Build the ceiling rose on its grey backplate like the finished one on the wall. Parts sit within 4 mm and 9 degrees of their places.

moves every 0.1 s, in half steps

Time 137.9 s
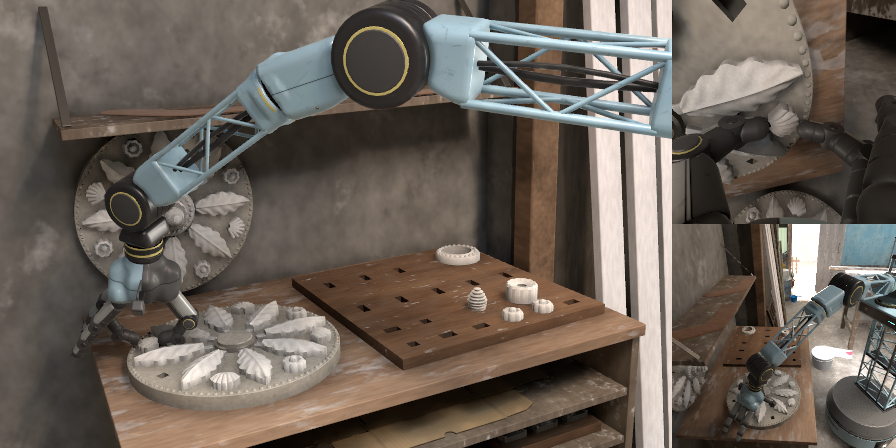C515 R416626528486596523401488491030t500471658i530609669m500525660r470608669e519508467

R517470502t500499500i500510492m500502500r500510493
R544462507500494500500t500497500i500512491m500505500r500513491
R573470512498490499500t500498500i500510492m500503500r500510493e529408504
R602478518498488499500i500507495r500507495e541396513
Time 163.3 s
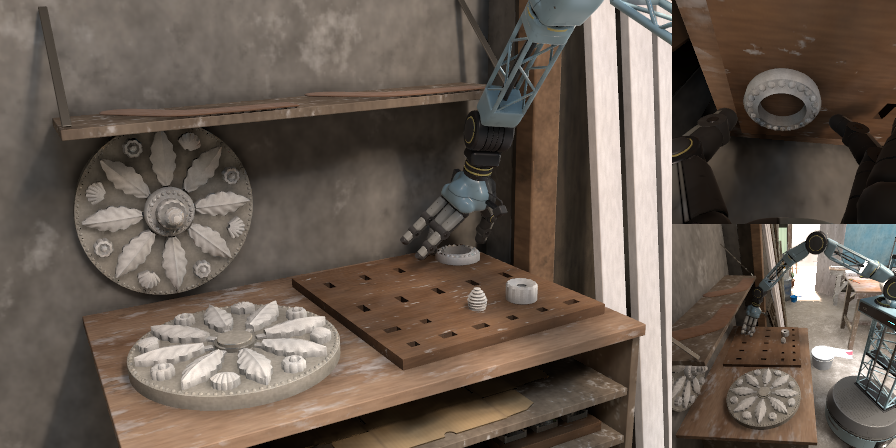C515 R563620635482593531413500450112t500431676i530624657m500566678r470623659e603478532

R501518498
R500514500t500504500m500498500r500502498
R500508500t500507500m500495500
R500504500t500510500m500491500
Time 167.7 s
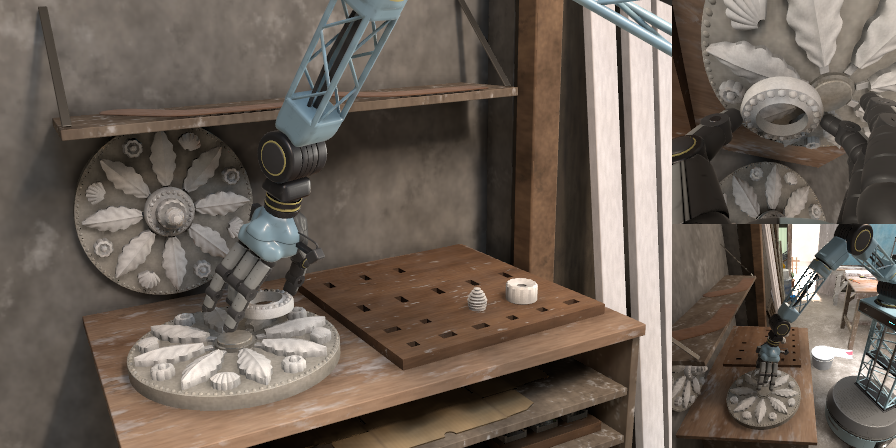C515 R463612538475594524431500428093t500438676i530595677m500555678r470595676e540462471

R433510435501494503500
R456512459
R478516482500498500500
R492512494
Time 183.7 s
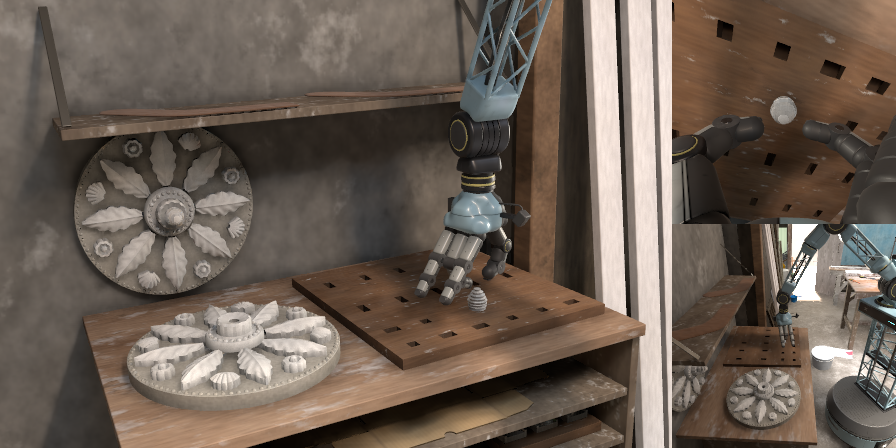C515 R561617561500600500426500433041t500466658i530625657m500531660r470621660e587449506

hold
Rr500504496
hold
R500502500
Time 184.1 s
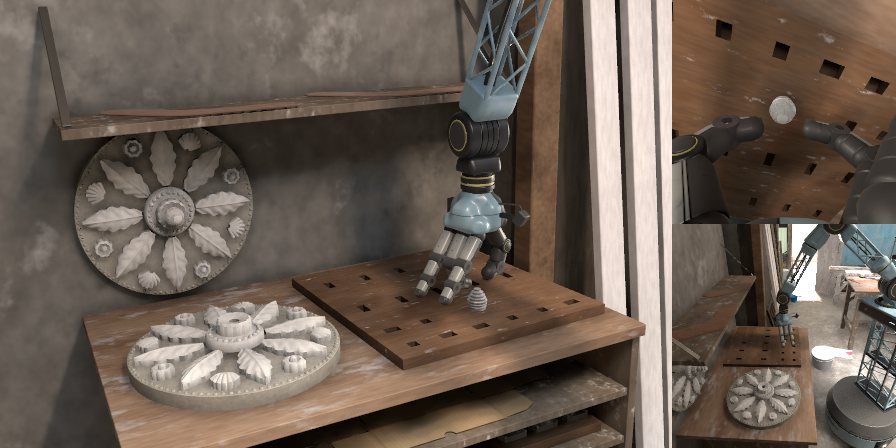C515 R561617561500600500426500432041t500466658i530625657m500531660r470621660e587449506

R502508501498498499500
R502516501
R502524501
R500530500
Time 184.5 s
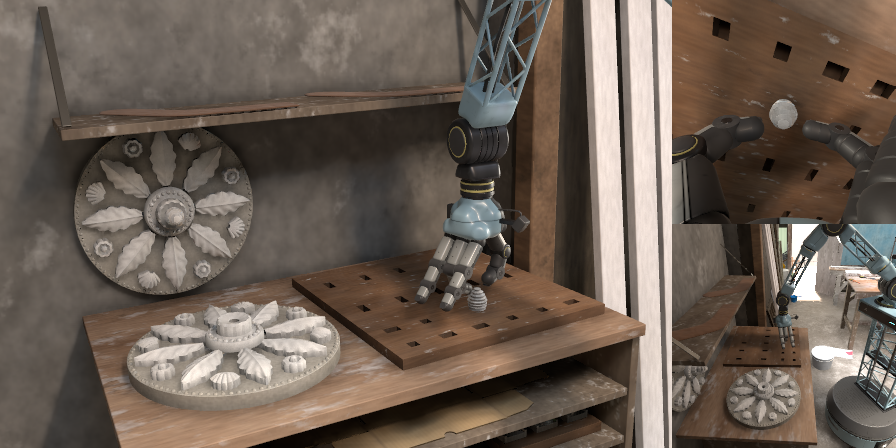C515 R561620561500600500427500432041t500466658i530625657m500531660r470621660e587452507

R500532500
R500530500
R500524500
R500516500t500505500m500497500r500503497
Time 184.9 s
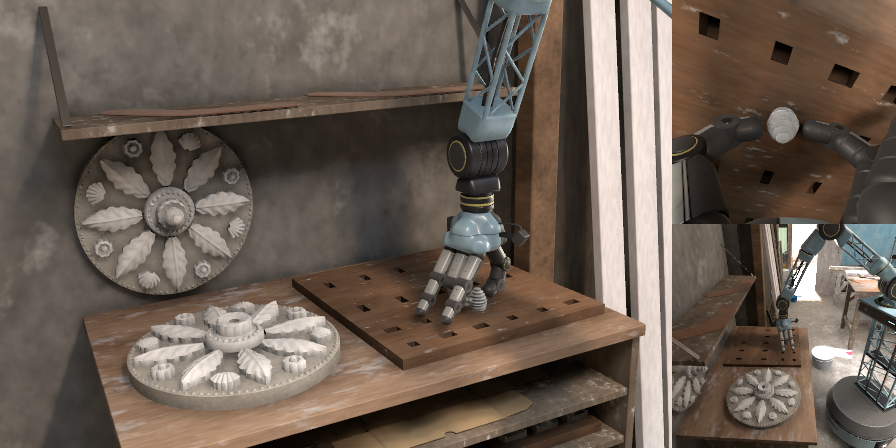C515 R561626561500600499427500432041t500466658i530625657m500531660r470621660e585456510

R500508500t500506500m500493500
Rm500495500
Rt500504500m500495500r500504496
Rt500498500m500499500
Rt500500499i500498501m500496498r500503497
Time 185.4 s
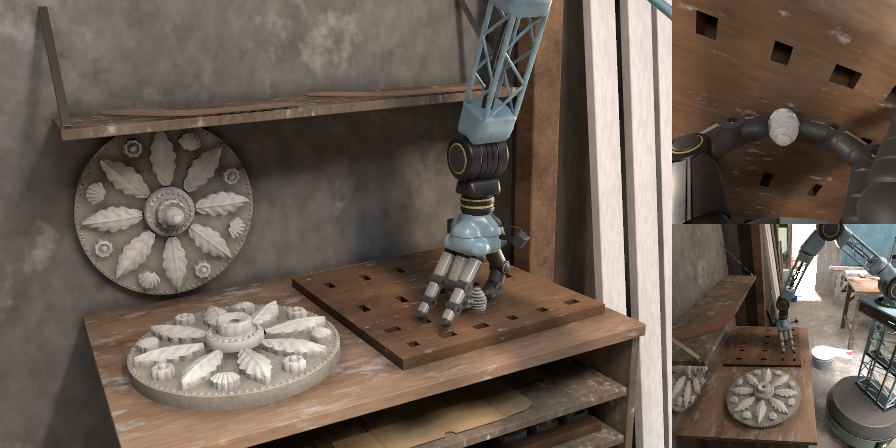C515 R561627561500600500427500432031t500471658i530625657m500526660r470620661e585457511

R500498500t500503498i500494505m500492496r500499501
R500494500t500505498i500493506m500491496r500495504
R500486500t500505498i500492506r500493505
R500478500t500507498i500492506m500492498r500493505
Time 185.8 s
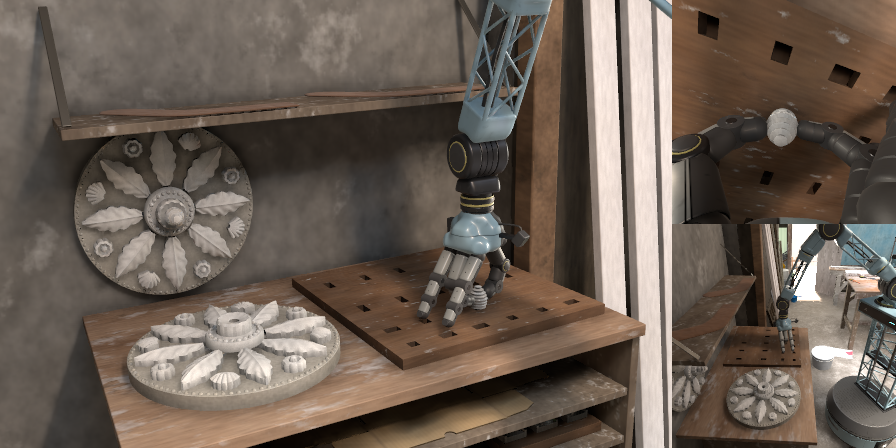C515 R561626561500600500427500432029t500471658i530619662m500523659r470616664e585456510

R500472500i500492506r500493505
R500468500i500492505m500491497r500492505
R500474500t500507497i500492505
R500486500i500492505m500490496
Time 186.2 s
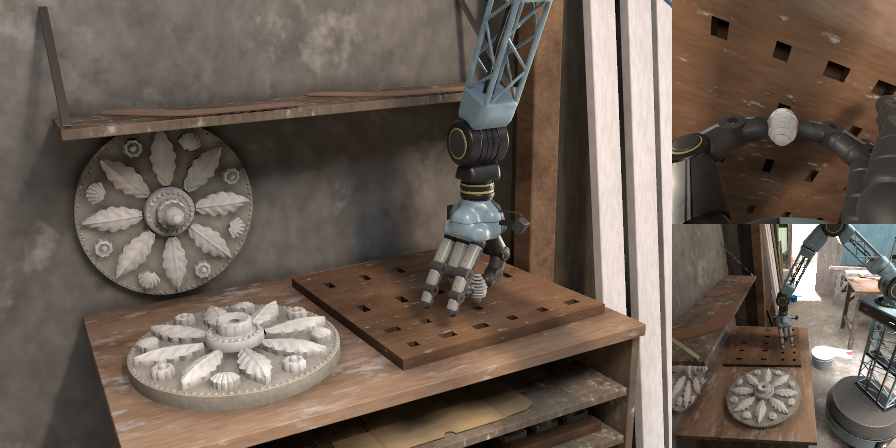C515 R561620562500600500427500432029t500472658i530607670m500524660r470606671e587452508

Ri500492505r500495502
Ri500492504r500495502
Ri500495502r500495503
R496494498i500497501r500494503
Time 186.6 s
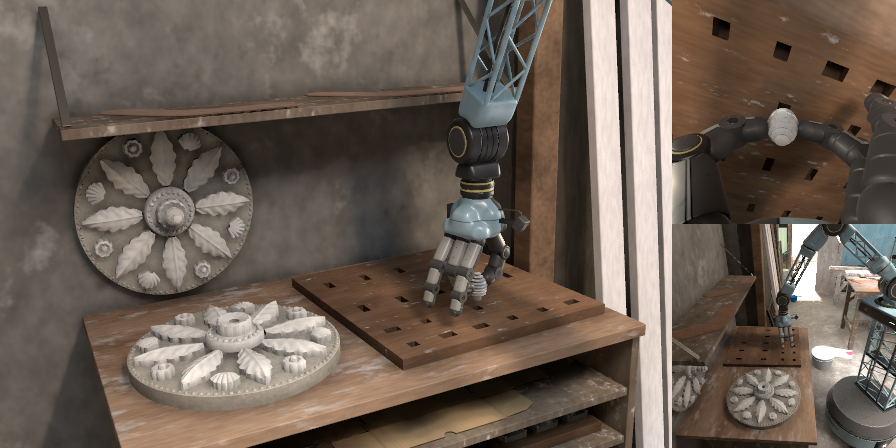C515 R561620562500600500427500432028t500472658i530599675m500524660r470600674e587452507

R490482497i500496501
R469474490r500498501e483486477
R437474482r500498500e462490469
R401478473500502500500e445498462
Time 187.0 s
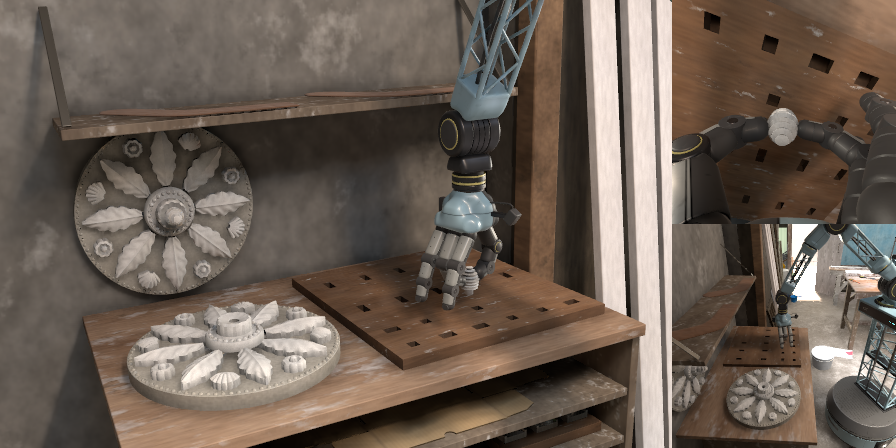C515 R555615560500600500427500432028t500472658i530594676m500524660r470596676e584449504

R377480467e432504457
R367480461
R361480460
R358482461500502500500
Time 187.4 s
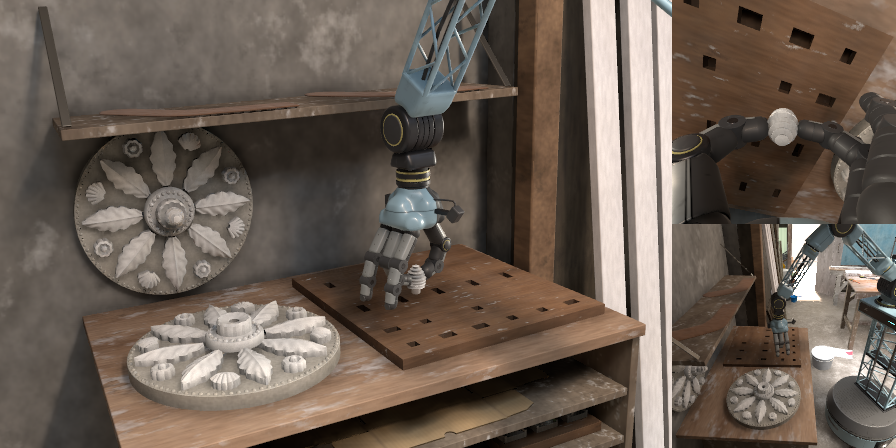C515 R528611552500600500426500433028t500472658i530594676m500524660r470594676e570451495

R358484461
R359486459
R359486459e430530456
R359486459502502501500e429536455
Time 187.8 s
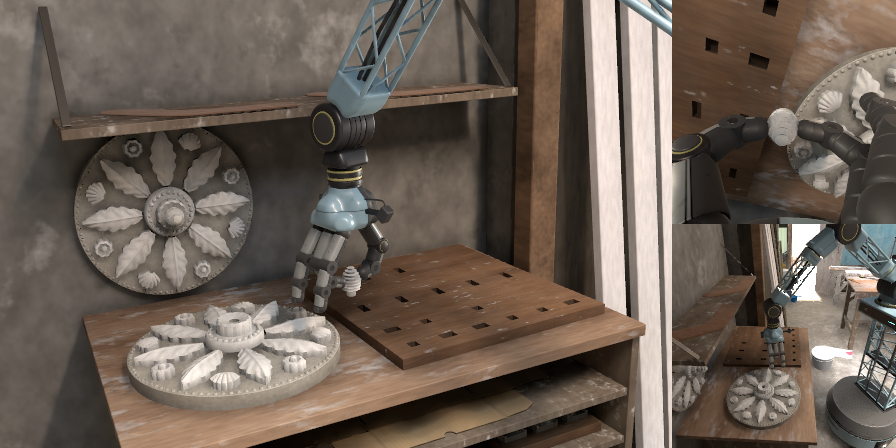C515 R499608543501600499425500433028t500472658i530594676m500524660r470594676e555456486

R359490459
R362494461
R362496461500502500500
R374500465
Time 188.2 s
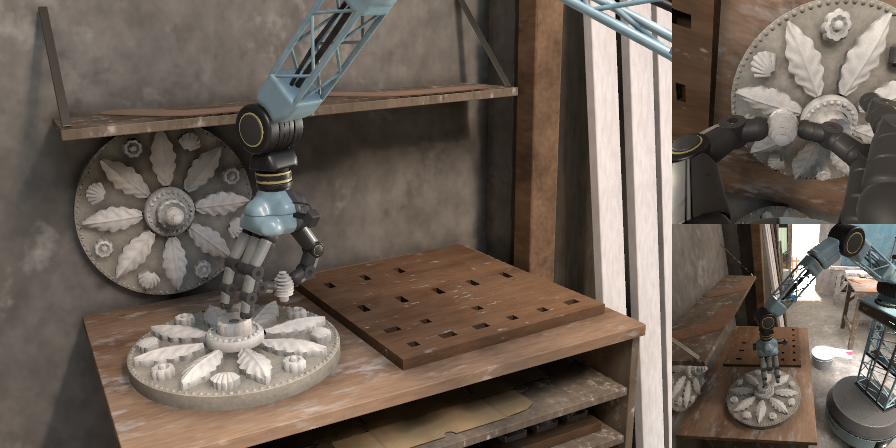C515 R470606535501600500424501435028t500472658i530594676m500524660r470594676e542467479

R392506470
R424512480
R456518488
R481516497
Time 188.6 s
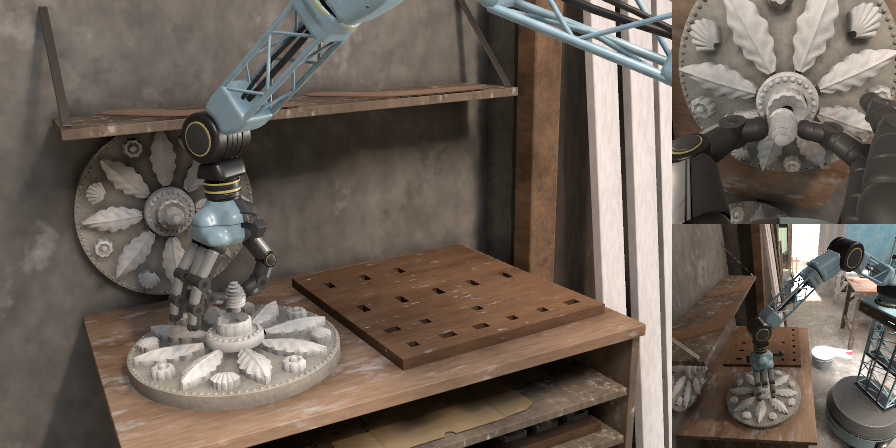C515 R453609530502600500424501435028t500472658i530594676m500524660r470594676e534478476

R492508498
hold
R501500498
R504498502
